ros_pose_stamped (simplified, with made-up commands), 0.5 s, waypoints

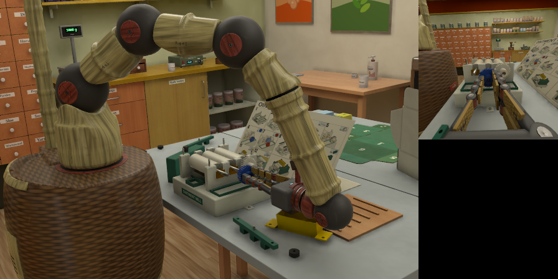R 407 -183 812, -9 100 0, 100 9 0, 20. Base. Camera -219 -1152 1254, 44 85 -28, 88 -47 -6
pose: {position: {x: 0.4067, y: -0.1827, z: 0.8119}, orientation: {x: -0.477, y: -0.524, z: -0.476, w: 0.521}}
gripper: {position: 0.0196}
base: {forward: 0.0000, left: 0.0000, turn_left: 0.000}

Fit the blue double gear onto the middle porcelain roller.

pose: {position: {x: 0.4065, y: -0.1801, z: 0.8116}, orientation: {x: -0.477, y: -0.521, z: -0.475, w: 0.525}}
gripper: {position: 0.0096}
base: {forward: 0.0001, left: 0.0000, turn_left: 0.000}
